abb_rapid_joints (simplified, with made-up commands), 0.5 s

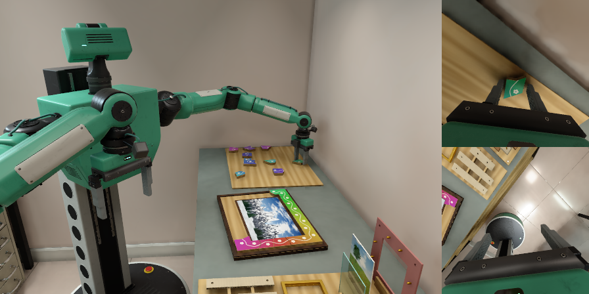R joints 85 49 -58 123 -77 115 -104, 447 -224 293, 0 -1 -100, 0 -100 1, 110. L joints 49 87 -65 64 95 -74 41, 425 814 28, 0 0 -100, 91 -42 0, 51. Torso joints 557. Base. Camera 981 -581 638, -57 75 -35, 80 60 -1
T_ROB_R: MoveAbsJ [84.7,49.5,-58.3,123.3,-77.3,115.3,-104.4], v10, fine, tool0;
T_ROB_R: g_MoveTo 110.0;
T_ROB_L: MoveAbsJ [48.5,86.9,-65.0,63.9,95.3,-74.3,41.0], v10, fine, tool0;
T_ROB_L: g_MoveTo 51.2;
Set_torso [557.2];
Set_base [0.0,0.0,0.0];

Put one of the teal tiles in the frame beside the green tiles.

T_ROB_L: MoveAbsJ [49.0,87.1,-64.6,64.1,95.0,-75.2,41.0], v10, fine, tool0;
T_ROB_L: g_MoveTo 28.1;
Set_base [0.0,-0.2,0.0];
